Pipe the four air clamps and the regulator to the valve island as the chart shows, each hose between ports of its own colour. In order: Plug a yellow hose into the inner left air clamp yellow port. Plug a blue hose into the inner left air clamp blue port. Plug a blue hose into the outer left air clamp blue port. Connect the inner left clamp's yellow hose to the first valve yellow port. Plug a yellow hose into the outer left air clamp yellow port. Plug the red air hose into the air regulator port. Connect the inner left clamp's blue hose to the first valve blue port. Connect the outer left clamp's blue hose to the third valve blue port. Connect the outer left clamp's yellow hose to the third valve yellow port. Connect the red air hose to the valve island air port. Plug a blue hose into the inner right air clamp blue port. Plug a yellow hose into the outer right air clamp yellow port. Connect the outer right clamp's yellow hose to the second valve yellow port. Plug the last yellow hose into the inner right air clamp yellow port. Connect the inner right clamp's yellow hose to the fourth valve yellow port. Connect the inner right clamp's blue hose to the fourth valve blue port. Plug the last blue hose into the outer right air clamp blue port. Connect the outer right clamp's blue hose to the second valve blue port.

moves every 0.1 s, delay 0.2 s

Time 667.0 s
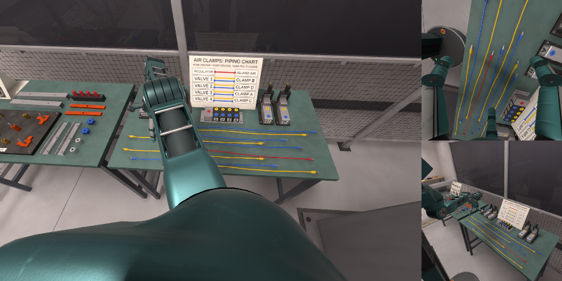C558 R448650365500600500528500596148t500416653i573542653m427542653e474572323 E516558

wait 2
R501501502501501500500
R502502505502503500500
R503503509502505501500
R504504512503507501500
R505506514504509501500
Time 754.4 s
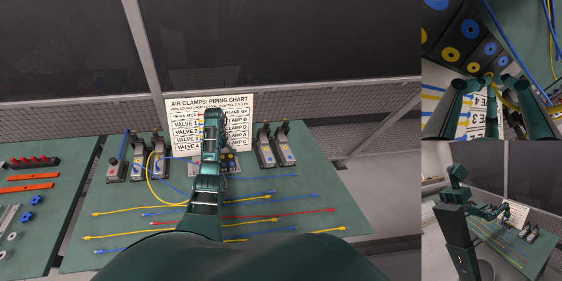C551 R497668362461591486415458467005t500489650i510506652m491505651e499625302 E466551

R497510499
R497508499
R498505499
R498502499
R498500499
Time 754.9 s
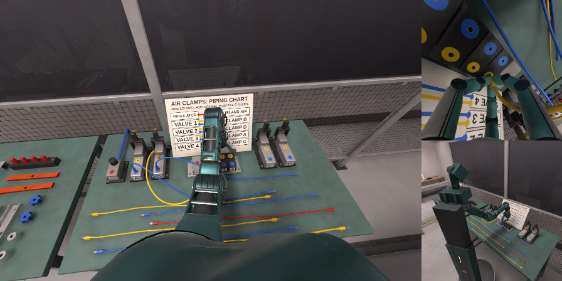C551 R497668362461591485415458468005t500489651i510506652m491505652e499625301 E466551

R498499499
R499498499
hold
hold
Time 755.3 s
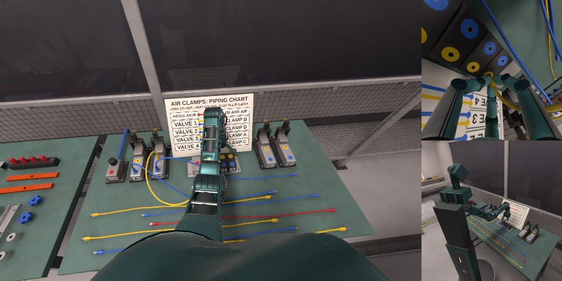C551 R497668361461591485415458468005t500489651i510506652m491505652e499625300 E466551

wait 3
R499499499t500516491i479488485m520488485
Rt500499500i499500500m501500500
R499496499i501500500m499500500
R500492500t500499500i501501500m499500500
R502486501501499500500t500499499i501501499m499500499
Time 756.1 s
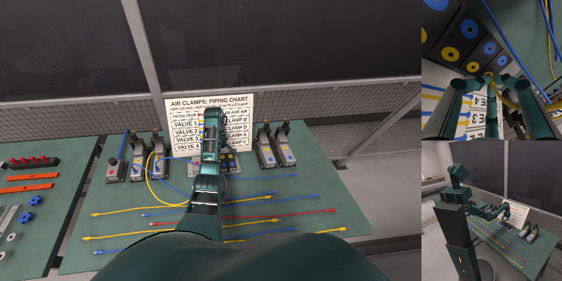C551 R497667361461591485415458468010t500486652i511507653m489506653e499625301 E466551

R505481502503499499500t500499499i502501499m498501499
R508474502506499498500t500494500i506504500m493504500
R510469503510498498500t500495501
R514465504512498497500t500495501i505503500
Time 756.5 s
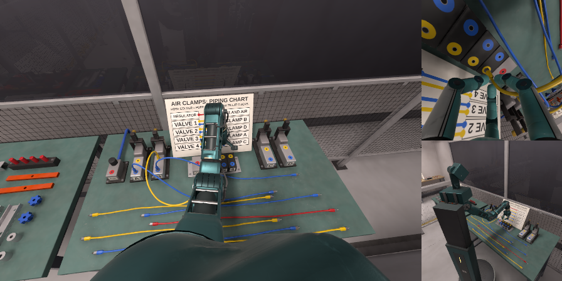C551 R499657362463592490415462464018t500483651i515509652m486508652e500624301 E466551

R517463505513497495500m497502501
R518463506513497495500
R518465506511498495500
R515473505508498496500
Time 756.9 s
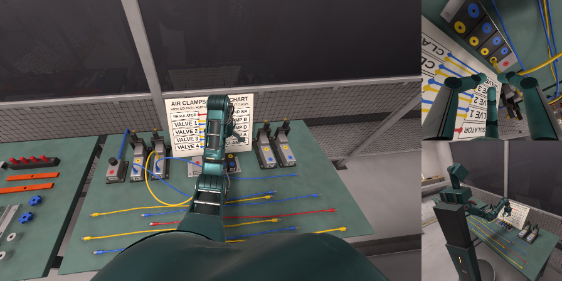C551 R506644365468595505415474455025t500479652i519511652m482510652e502624301 E466551

R510482504506499497500
R505491502
hold
hold
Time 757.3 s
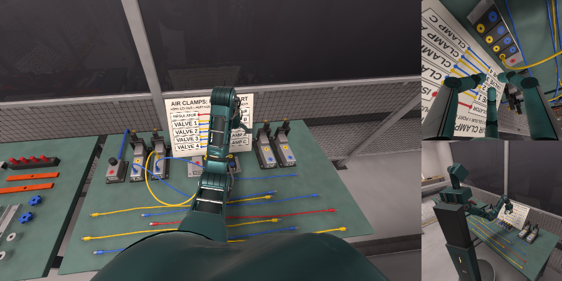C551 R510635366473595514414482452026t500479652i519511652m482510653e504622303 E466551

hold
R495502503500501504500
R490503506501504508500
R482504509501508514500
R474505512501511520500
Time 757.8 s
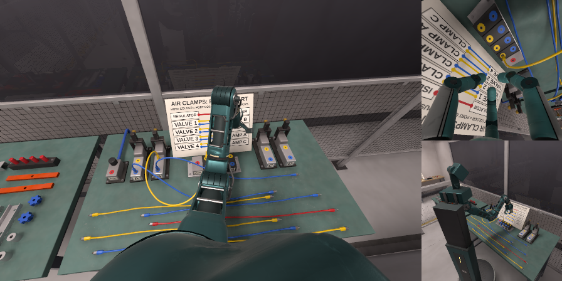C551 R509635367469594514414479453026t500479652i519511652m482510653e504622303 E466551

R466506515501514525500
R460507516501517528500
R457505514499518529500
R456504510496519530500
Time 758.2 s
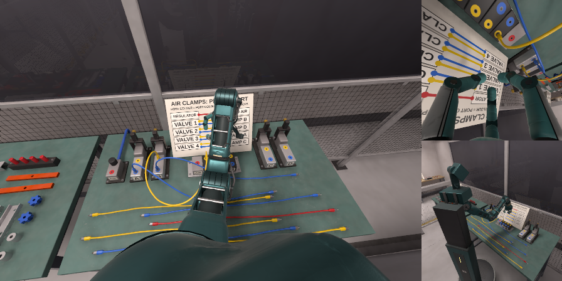C551 R494638374442577526419449471026t500479652i519511652m482510653e504623302 E466551

R456502506494519529500
R456501503492520528500
R456499499490520527500
R457499495488519526500
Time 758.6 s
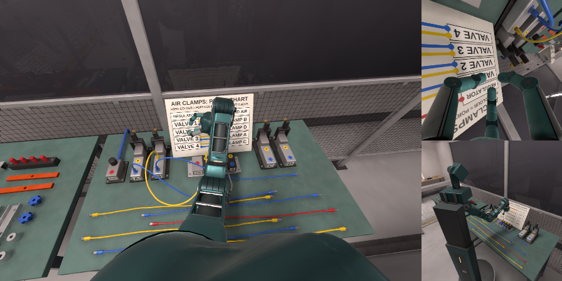C551 R477638378425554539440421493026t500479652i519511652m482510653e501628297 E466551

R458498492487519524500
R459497490485519522500
R461497487483517521500
R463497484481516519500
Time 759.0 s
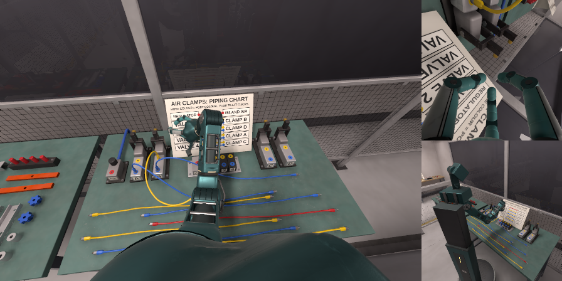C551 R456636376423532556479406526026t500479652i519511652m482510653e495634291 E466551

R464497482480516517500
R465497480479515516500
R467497479478514515500
R469497478477513514500
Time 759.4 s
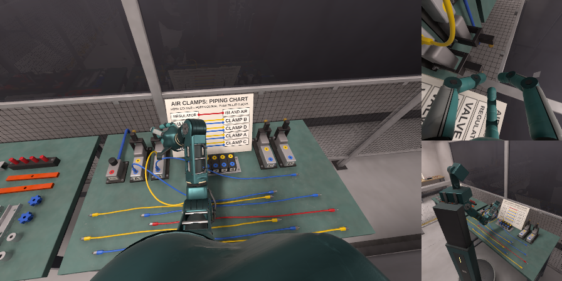C551 R442635369429530564509414550026t500479652i519511652m482510653e489638284 E466551

R470498475476513513500
R471499473474512512500
R472501470472511511500
R473503468471510511500
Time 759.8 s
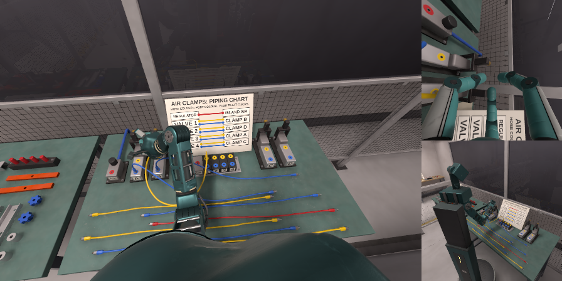C551 R428634359436539566537440571026t500479652i519511652m482510653e484639281 E466551

R474505466470510511500
R475506464469510510500
R476508462469509510500
R477510461468509510500
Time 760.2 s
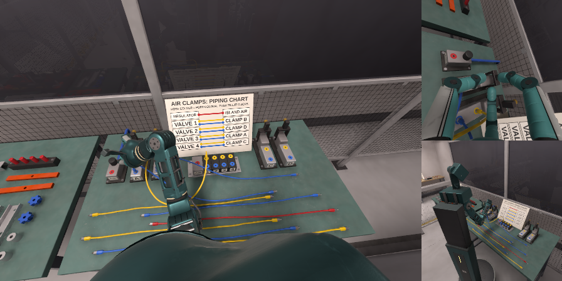C551 R415637343438557553558488581026t500479652i519511652m482510653e480641277 E466551

R478511460468509510500
R479512460468508510500
R479513460467508509500
R480514460467508509500
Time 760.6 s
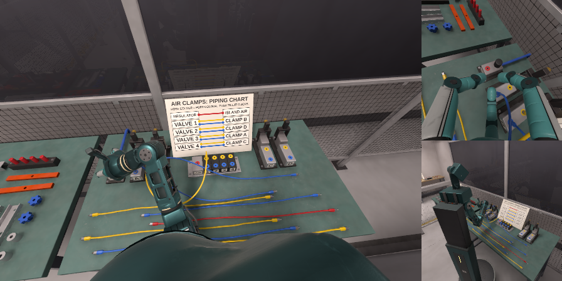C551 R406641327435568534566528570026t500479652i519511652m482510653e479644269 E466551

R481513460468508509500
R482513461468508509500
R484512465471507508500
R487510471476506507500
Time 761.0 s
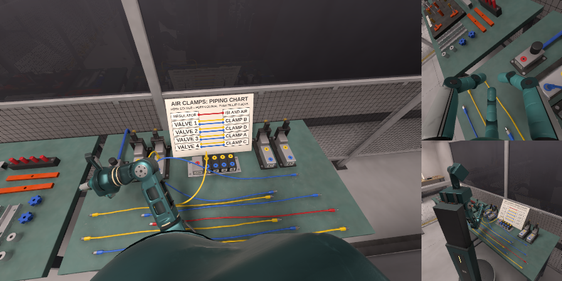C551 R397647309428569509567564538026t500479652i519511652m482510653e482647259 E466551

R490507479483505505500
R494505486489503503500
R497503494495501502500
hold
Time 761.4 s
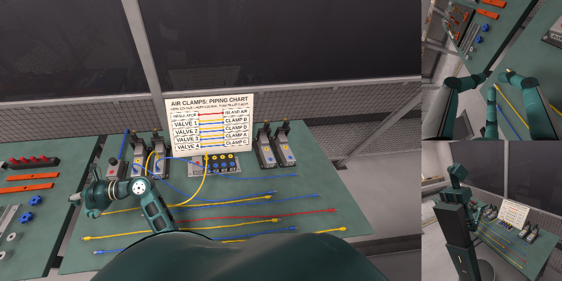C551 R391650297422562493562578508026t500479652i519511652m482510653e485649252 E466551

R500500500
R500500500500500500500
hold
R500504500e500505500
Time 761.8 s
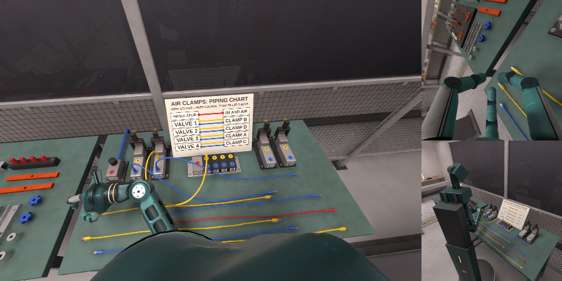C551 R391651296422562492561579507026t500479652i519511652m482510653e485649252 E466551

R500511500e500512500
R500519500e500518500
R500524500e501521499
R500526500e501522499
R500524500e500521500
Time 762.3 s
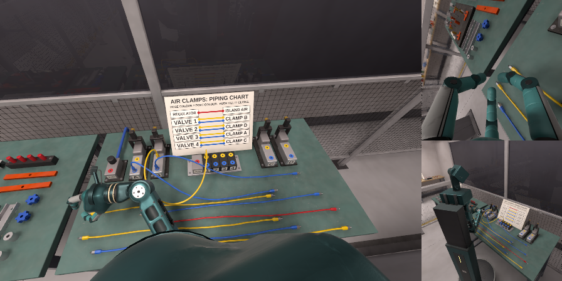C551 R391652296422562492561579507026t500479652i519511652m482510653e485649251 E466551

R500521500e500521500
R500519500e500521500
R500520500e500521500
R500521500e500521500
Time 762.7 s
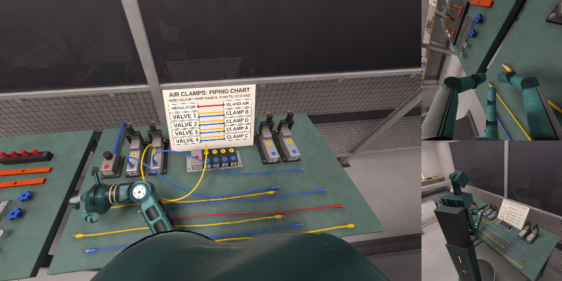C551 R391652296422562492561579507026t500479652i519511652m482510653e485650251 E466551

R500518500e500521501
R501512500e499518502
hold
R500500500
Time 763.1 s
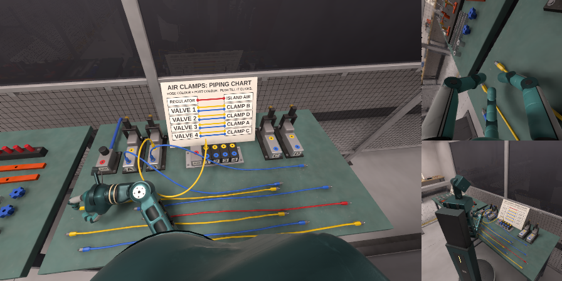C551 R391651296422562492561579507026t500479652i519511652m482510653e485650252 E466551

hold
hold
hold
hold
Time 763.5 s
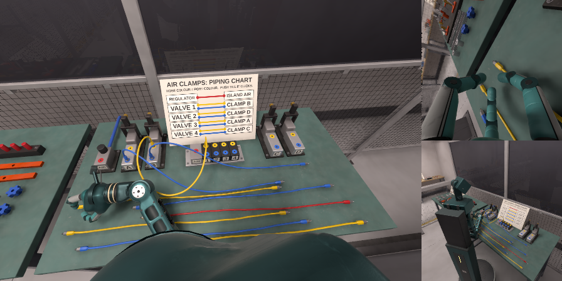C551 R391650296422562492561579507026t500479652i519511652m482510653e485649252 E466551

hold
hold
R495502502
R490504505500499500500
R483507508500497500500
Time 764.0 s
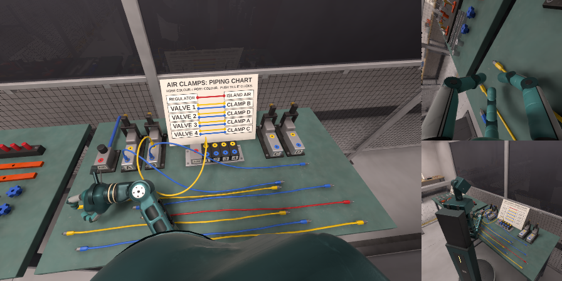C551 R390651296422562492561579507026t500479652i519511652m482510653e484649252 E466551

R480510510499497500500
R483510509500498500500
R489510506500499500500
R495510502
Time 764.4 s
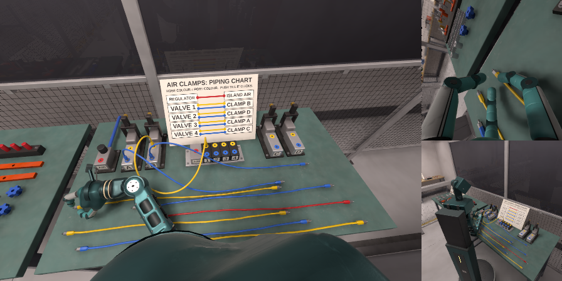C551 R383655300422562489561579509026t500479652i519511652m482510653e479647258 E466551

R499509500
R501508500
R500505500
R500503500i500500501
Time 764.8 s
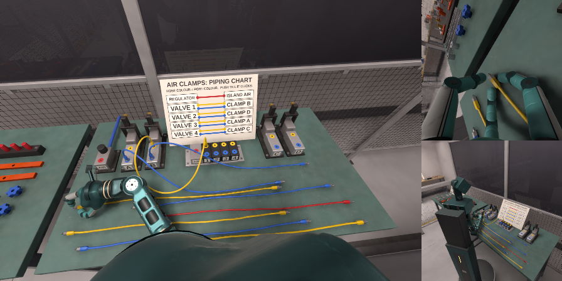C551 R382658301422561488561579509026t500479652i519511652m482510653e479647258 E466551

R500503500i500500501
hold
hold
Rm499501500
hold
hold
R500503500t500504500i496498500m503498500
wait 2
